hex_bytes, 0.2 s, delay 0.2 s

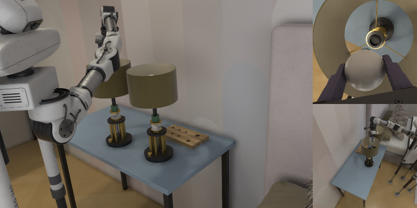R -280 313 1557, -19 97 12, 97 21 -13, 58. Base. Camera 802, -3 35 94, 100 8 0

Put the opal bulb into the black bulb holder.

80B82291772A7A2802818800800800
